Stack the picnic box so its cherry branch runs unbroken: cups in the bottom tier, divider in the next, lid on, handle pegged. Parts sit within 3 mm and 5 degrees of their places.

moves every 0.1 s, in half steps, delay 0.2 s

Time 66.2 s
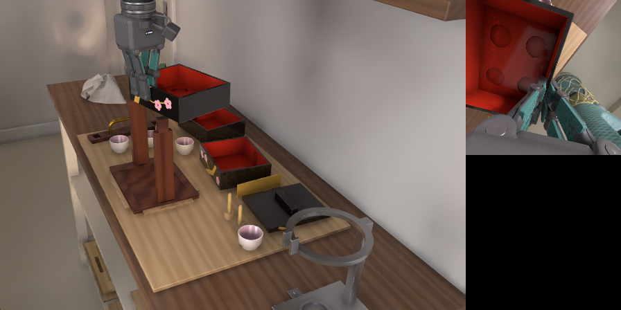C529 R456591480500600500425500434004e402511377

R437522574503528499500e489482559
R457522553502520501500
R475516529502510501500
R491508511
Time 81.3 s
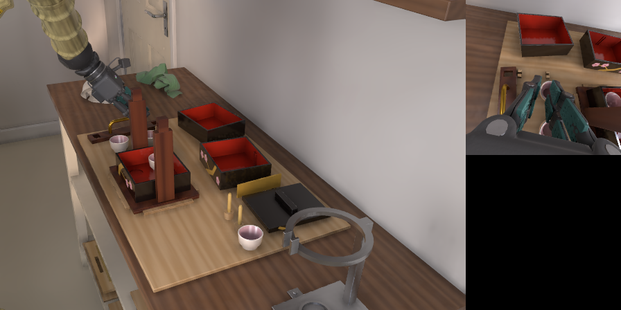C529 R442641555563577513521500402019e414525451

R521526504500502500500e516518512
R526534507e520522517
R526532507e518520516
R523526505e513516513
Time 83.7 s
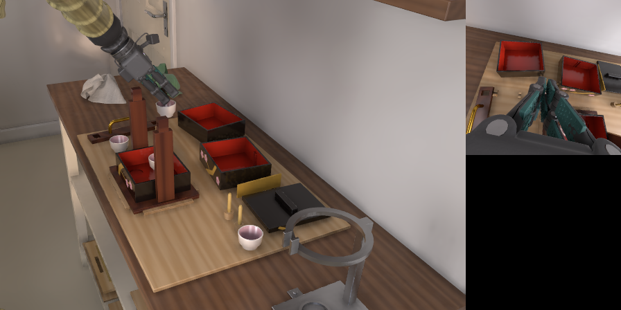C529 R466618537560577520532500405004e424522417

R522512402499488502500e513514390
R507540407499490502500e512516406
R494560413497492501500e512518422
R489568427498494499500e512520444
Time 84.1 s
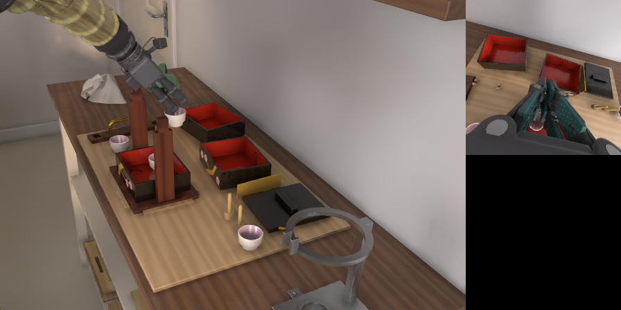C529 R471618518557578525540500408004e426524397

R489568443499496502500e513520461
R490550463499498502500e512514477
R494530480
R496514491
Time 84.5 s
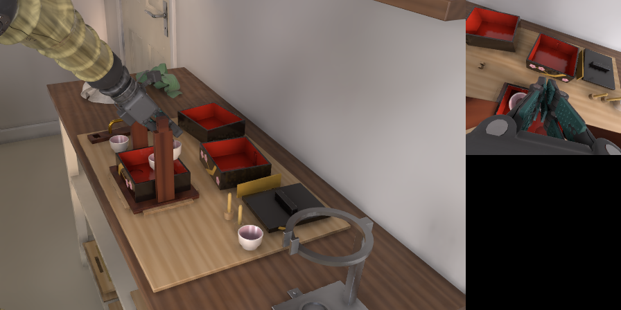C529 R468633504556578528544500410004e429528384

hold
R500500500500498500500
hold
hold
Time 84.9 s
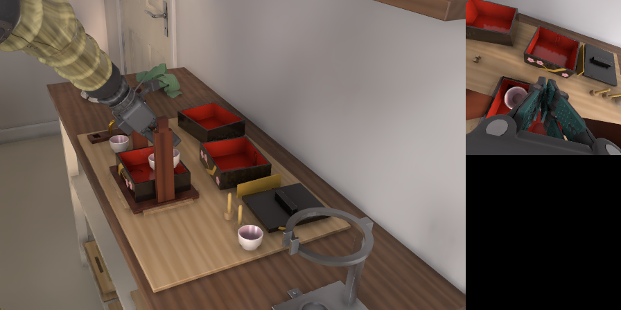C529 R468635502556578528545500411004e430529382

hold
hold
R500518500501500506500
R500538500502500508500
R500546500
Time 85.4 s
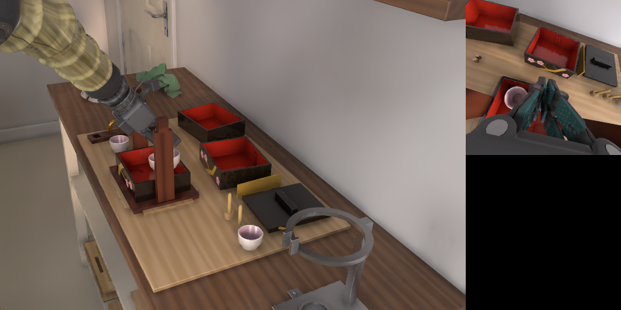C529 R468637502554579528545501411004e431530382

R499542502
R497532501
R500522500e514514504
R500512500e510510499
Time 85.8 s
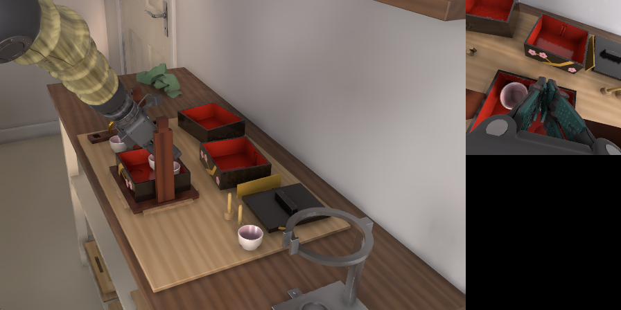C529 R468646502553580529545503411004e435533385

hold
hold
hold
R500500500
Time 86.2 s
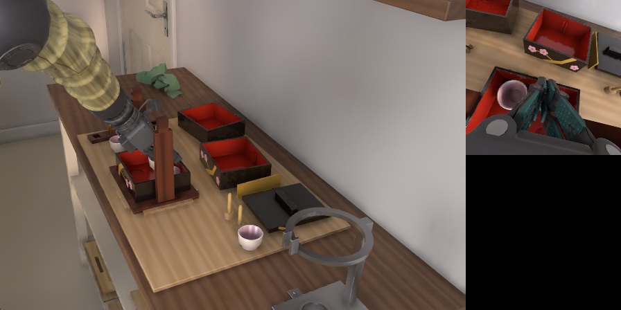C529 R468647502553580529545503411004e436535385

hold
hold
R500500500500500500510
R500500500500500500508
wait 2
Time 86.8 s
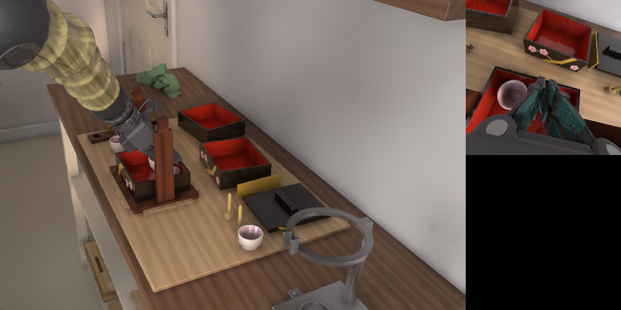C529 R468647502553580529545503411014e436535385

R499490502
R500474500
R494458498
R484452499499500502500
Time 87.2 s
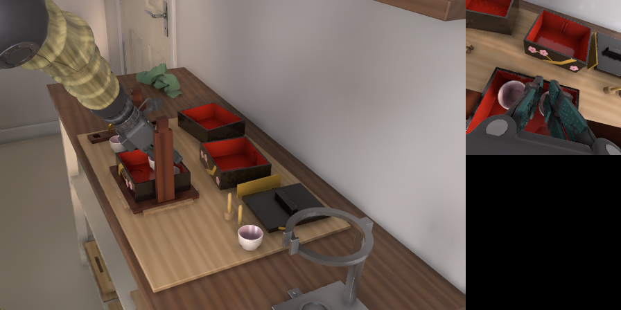C529 R468646502553580529545503411014e436534385

R461456499498500503503
R429466500496500507500e470472495
R404480503495500508506e470472510
R390496509494500510500e472470530
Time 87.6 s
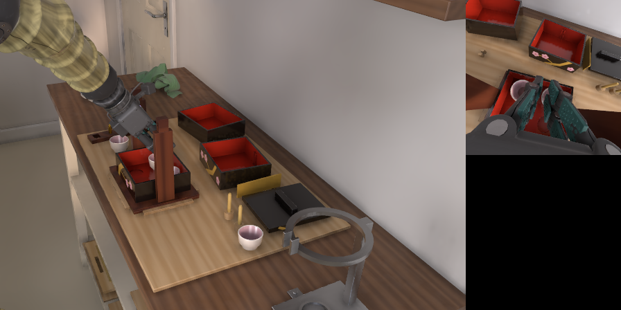C529 R459636501550582528545502411017e428528382

R392506524492500509500e477472552
R405512546494500510500e485478576
R425516571494500510500e496488597
R444516592494500510500e505498615
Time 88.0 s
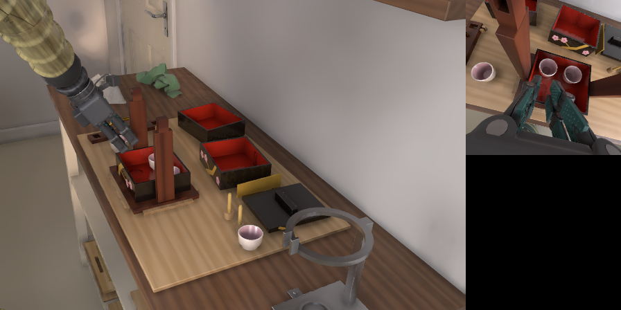C529 R439635505546586524545501411020e423523388

R464516605494500510500e513510615
R482514603495500508500e516520605
R495512582497498505500
R500506552500498504500
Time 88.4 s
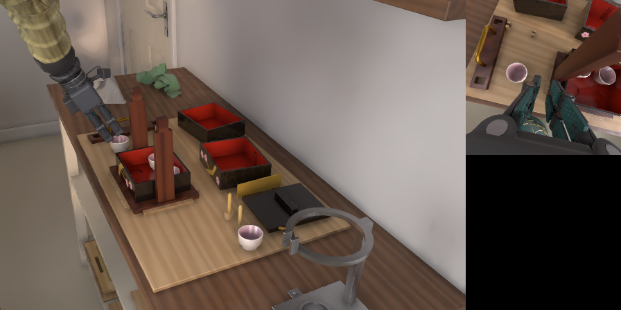C529 R428639527540590519544499410020e424523416

R500502526
R501500510
R502502504
hold
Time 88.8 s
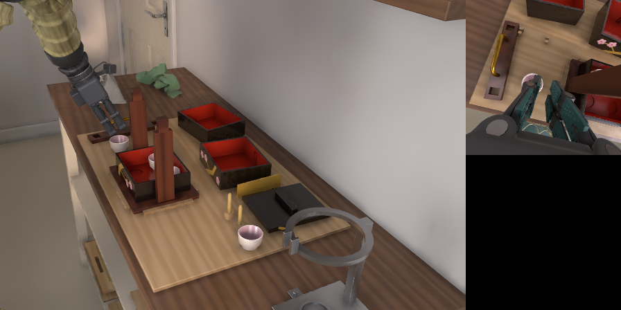C529 R428640535538591518545500411020e425525423

R500500500
hold
hold
hold
R508516503
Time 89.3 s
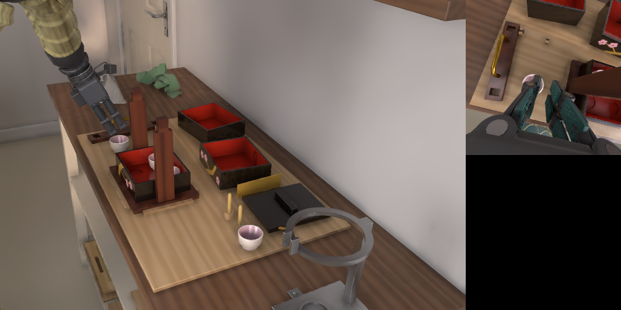C529 R429640535538591519545500411020e425525424

R516532505e516516515
R518538509e519520519
R516538508e515516521
R513534506e510514521
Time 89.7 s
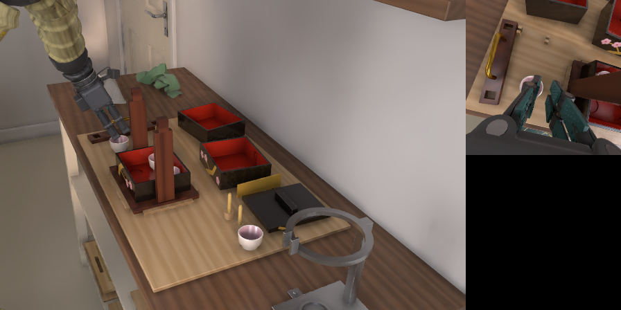C529 R431644536537591519545500411020e427526425

R510526506e508510514
R507514504
hold
hold
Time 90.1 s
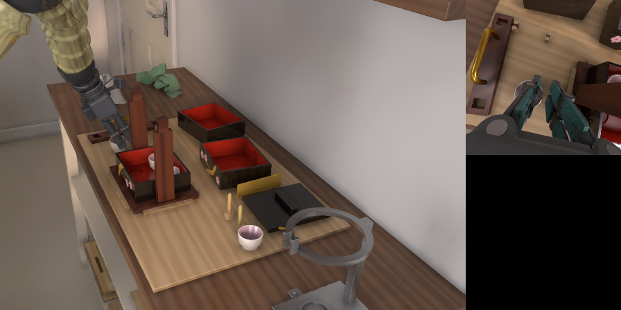C529 R434651537538591519545500411020e430529429

R498500499500500500480
R500500500
hold
hold
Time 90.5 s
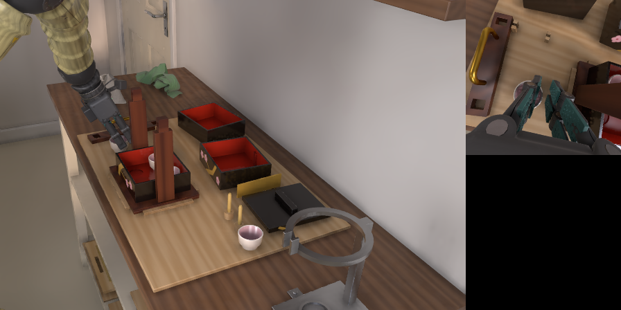C529 R434651537538591519545500411005e430530430

R500498500
R498484499
R497466493
R492450476e493482455
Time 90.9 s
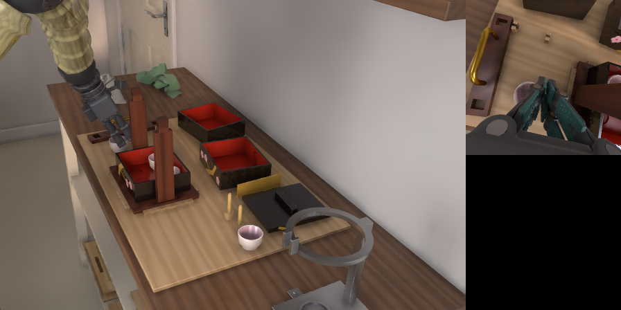C529 R434651537538591519545500411004e430530429

R487440454499500502500e492478431
R484442428e488478410
R487448412498500503500e489482394
R505456406498500503500e495492385
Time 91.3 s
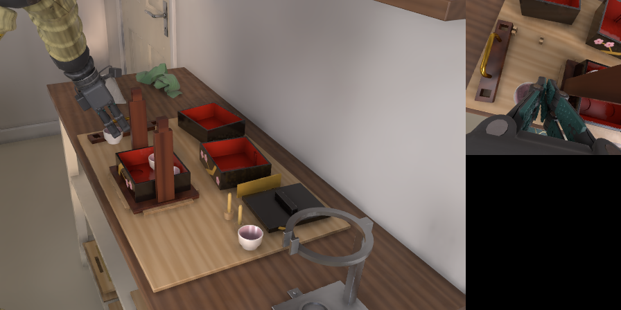C529 R432640530537591519545500411004e428526420

R527466406e500504384
R551478419e509516397
R568490437e515524417
R574510457e522528447
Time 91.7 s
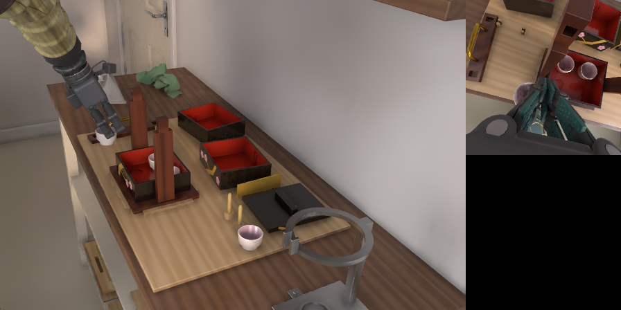C529 R434631510536592518545500411004e426524396

R568524475e524528473
R547526489
R525520497
R510510499
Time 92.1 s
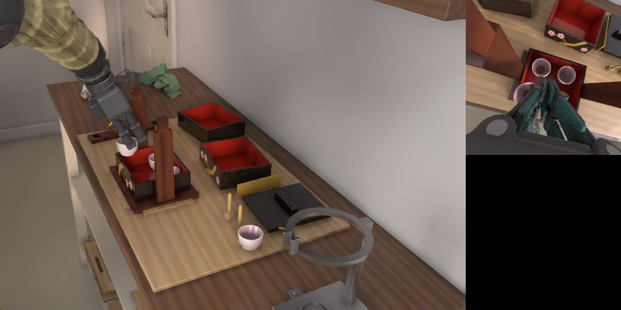C529 R449634501535592518545500411004e431530382

R503504499
hold
hold
hold
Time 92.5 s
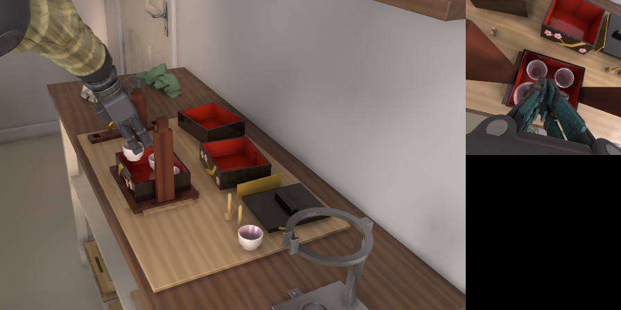C529 R451636501536592518545500411004e432531382

hold
R500510500506500499500
R500520500511500498500
R501532498508500498500
R500540500e515512510
R499536502501500498500e516512512
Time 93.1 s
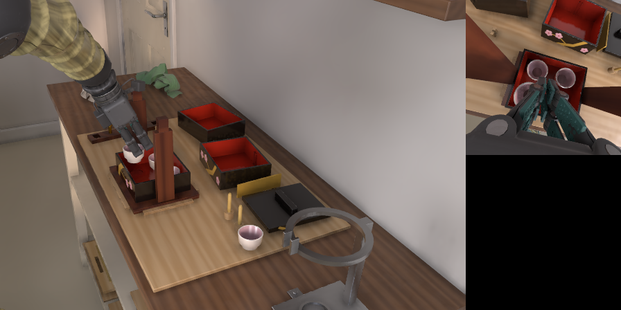C529 R451639501537590522545504411004e433532382

R500526500
R498516499
R500512500
R499508502
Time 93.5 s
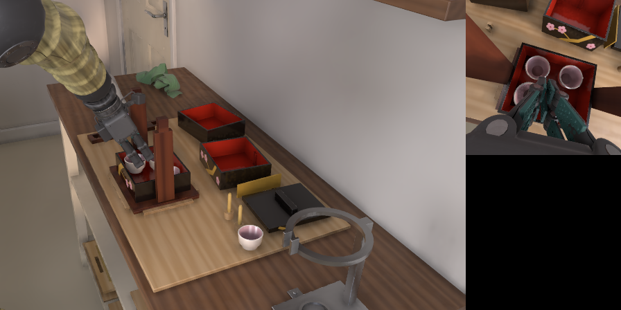C529 R451646501537590523545504411004e436534384

R499504502
hold
R500500500
hold
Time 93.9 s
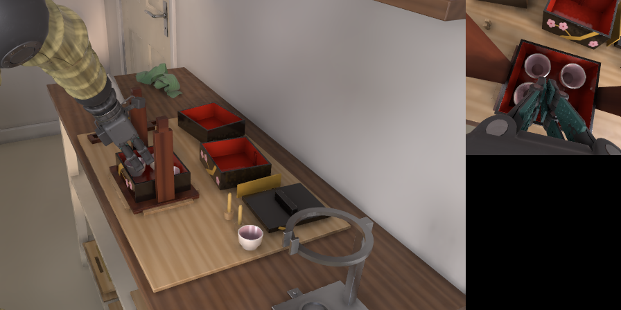C529 R451647501537590523545504411004e436534385

hold
R500500500500500500510
R500500500500500500508
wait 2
R499490502
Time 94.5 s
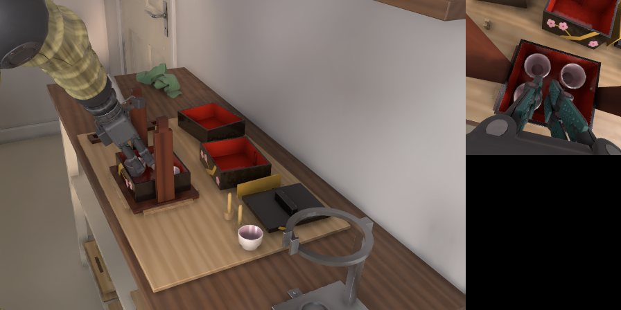C529 R451647501537590523545504411015e436534384

R499474502
R499458494
R497450482e481492459
R496454457e479500437
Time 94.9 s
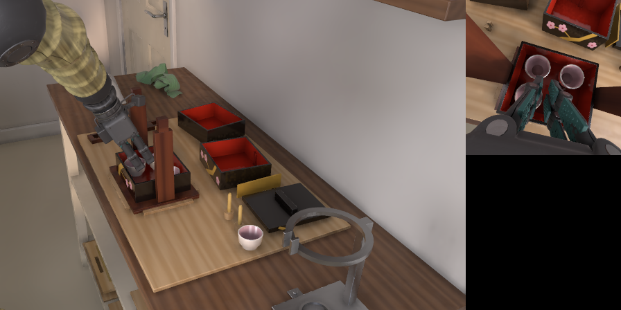C529 R451645501537590523545504411014e435533384

R497466427497500501500e471504411
R498480402e470514391
R509492389e470528379
R527502390497500501500e476542381
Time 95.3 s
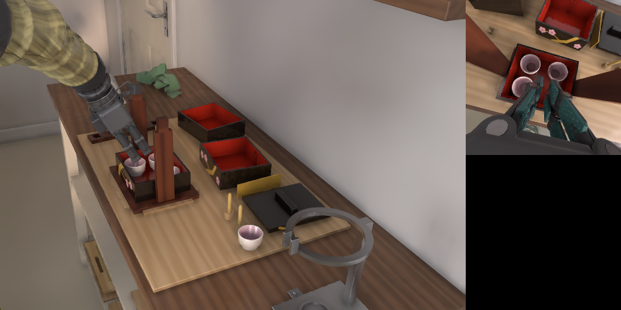C529 R451636492537590522545504411014e429533370

R553506401e482552394
R577510419496500500500e491554416
R595512437e503550443
R607510451e510542461
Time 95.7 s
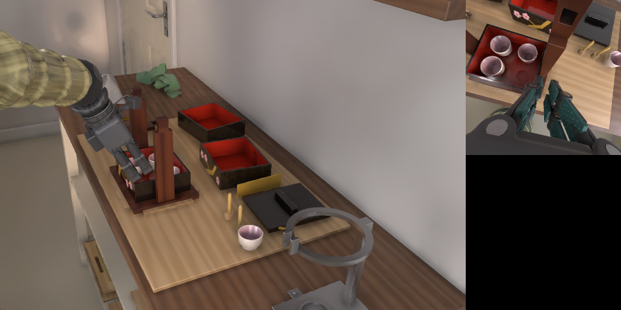C529 R458635467537590522545503411014e424544340

R613510460e516536479
R613510463496502500500e520534487
R614510466
R612510469498500499500
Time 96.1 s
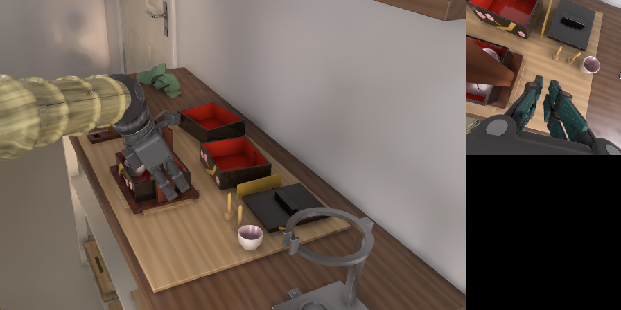C529 R478637457537591521546502411014e425551334

R605508472e522524502
R582506479e520520506
R554504487e513512506
R528502494e508506505
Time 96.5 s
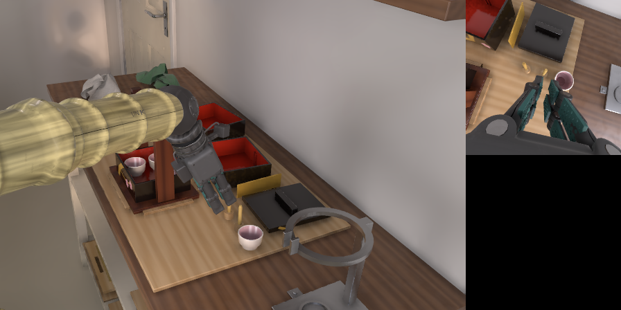C529 R504639449536591520545501411014e431559333

R512500500e504500505
R503500502e501498506
R502500501498500499500e501500503
hold
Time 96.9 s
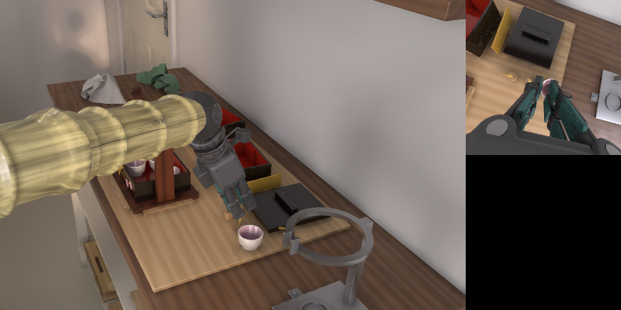C529 R509640448536591520545501411014e432559334

hold
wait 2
R499498502
R498498503
hold
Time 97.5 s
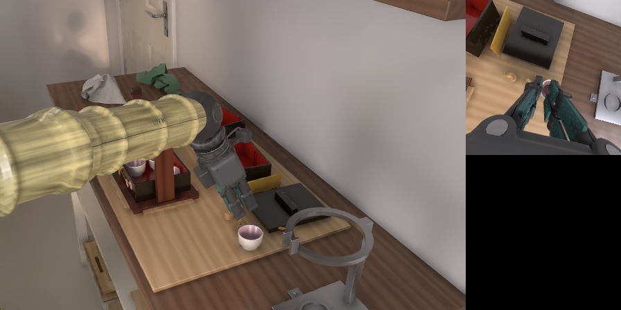C529 R510640448537591519545500411014e432559334

hold
hold
R505516503
R511532509501500498500
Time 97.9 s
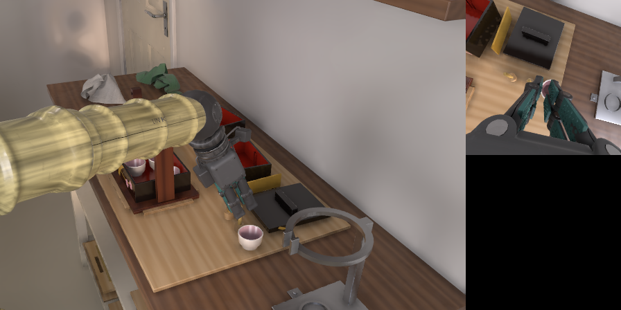C529 R509640448537591519545500411014e432559334

R515540510
R516540508e520514513
R514534509e519514512
R510526506e514510511
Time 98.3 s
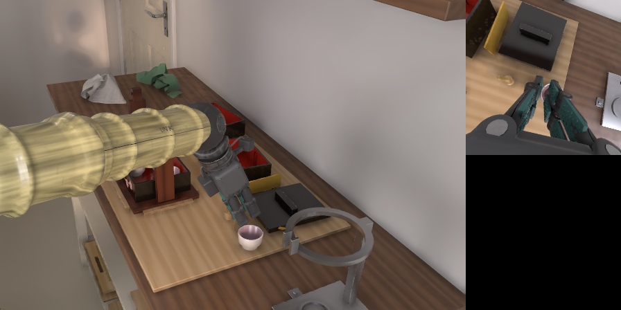C529 R512648450537591519545500411014e436561337

R505514503e507504507
Re502500504
hold
R499498502500500500486
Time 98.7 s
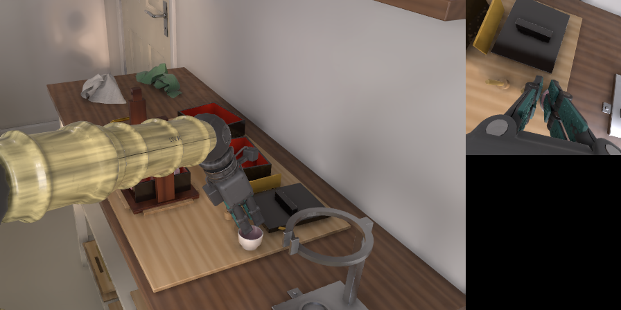C529 R514652450537591519545500411014e437562339

hold
hold
hold
R500498500
R497482501
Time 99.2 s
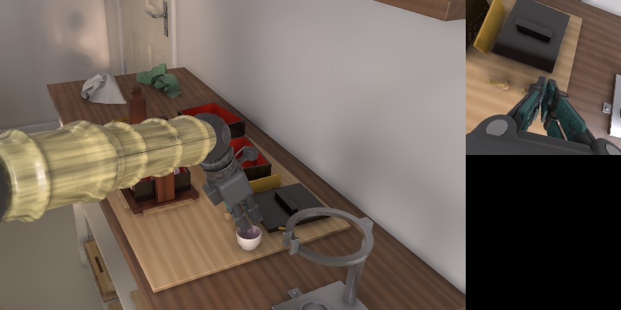C529 R514651450537591519545500411004e437562339

R492464502
R469450504e480482490
R444446510e474478486
R418452514499500502500e470472488
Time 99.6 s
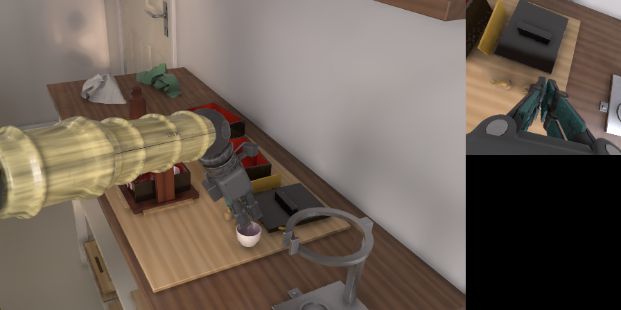C529 R513648450537591520545501411004e436561338

R400464520e468470491
R392472524499500502500e470468495
R390478525498500503500e473468502
R390482525e476466508
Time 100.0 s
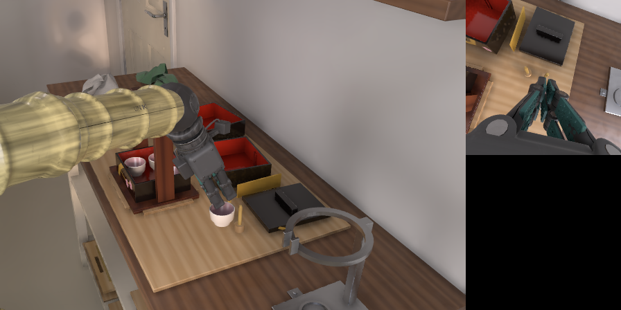C529 R494637454537591519545500411004e428553335

R391486530e479466515
R393486539498500503500e484460525
R395486547e487456539
R408486563e494450558
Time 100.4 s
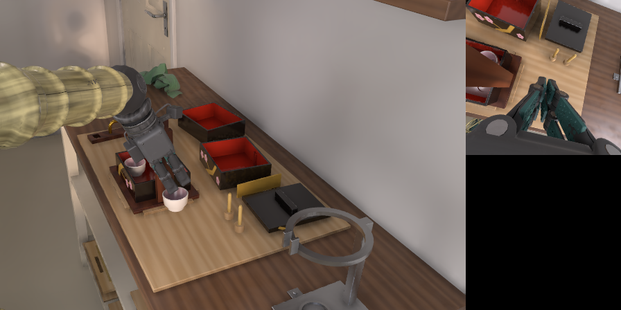C529 R473633459537591518545500411004e424547337

R425486578e502448579
R453492593e515452600
R478498602e524462608
R503514596e532478603
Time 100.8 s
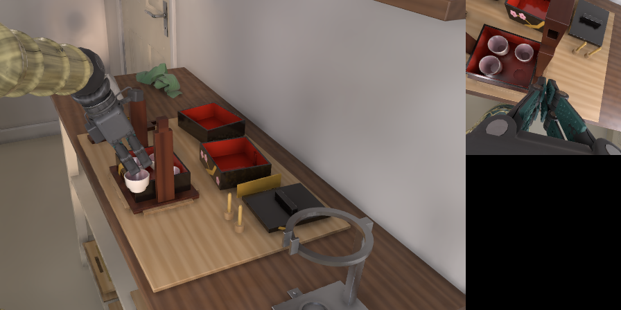C529 R452630474536592517545499411004e423534355

R518526580e534494588
R519528552503500499500
R511522528
R502512511
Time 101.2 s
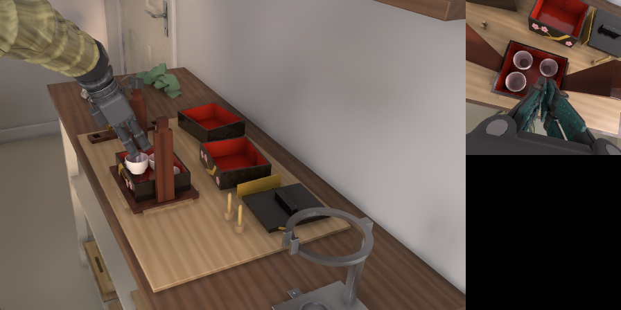C529 R453633493535592517545499410004e429531374

R502504504
R502502501
hold
hold
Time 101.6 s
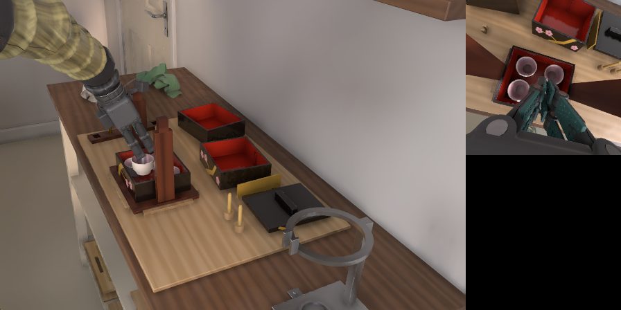C529 R454636495536592518545500410004e430531376

R502520501497498501500
R503542502
R503548502497498501500e519512522
R499542502e520514517
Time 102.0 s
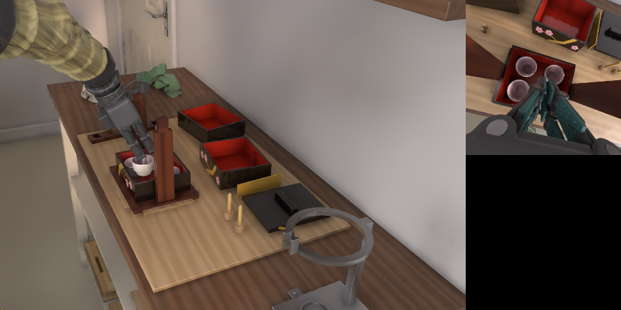C529 R454639495535592517545499411004e432532379

R500530500e513510513
R500520500e508506510
R500512500e504502505
Re501502503
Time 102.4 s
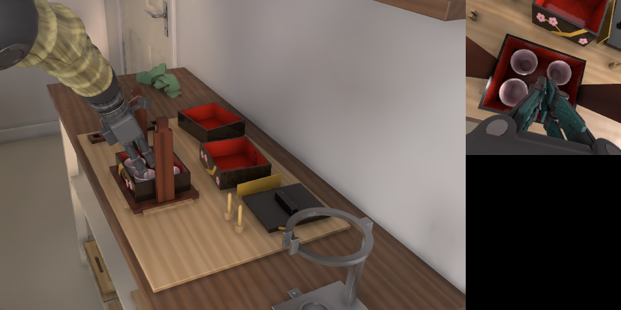C529 R455646495535592517546498411004e435534381

R500504500
hold
hold
R500500500
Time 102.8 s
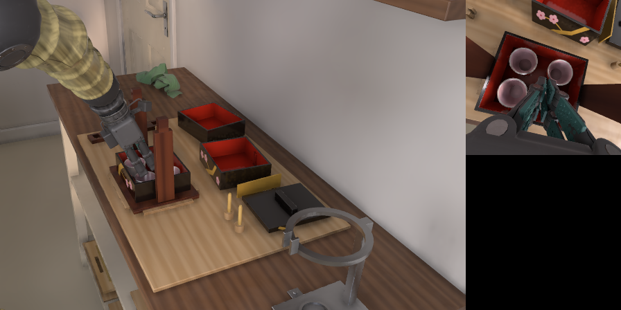C529 R455648495535592517546498411004e435534382

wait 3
R499500502500500500510
R499500502500500500508
hold
hold
R500494500
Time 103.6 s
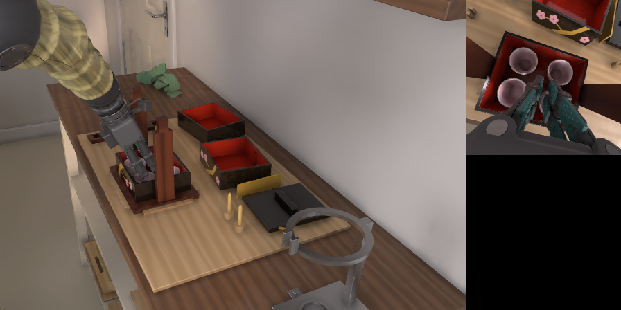C529 R455648495535592517546499411016e435534382

R500480500
R502464501500502500500
R505450503499508502500e484486492
R515448507498518503508e485486505
